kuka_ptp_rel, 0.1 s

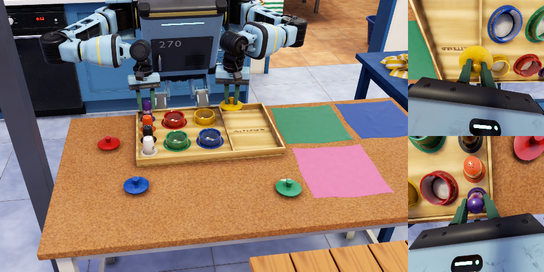R joints 114 47 -88 129 -109 88 -103, 446 -168 78, 26 2 -96, 9 -100 0, 35. L joints 121 28 -84 90 91 -97 47, 550 127 141, 1 0 -100, -26 -97 0, 21. Torso joints 369. Base. Camera 1755 -146 838, -82 12 -57, 14 99 0

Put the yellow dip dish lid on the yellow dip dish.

R: PTP_REL {A1 -0.22, A2 0.01, A3 -0.13, A4 -0.04, A5 -0.30, A6 -0.14, A7 -0.01}
R: GRIP(29.0)
L: GRIP(13.9)
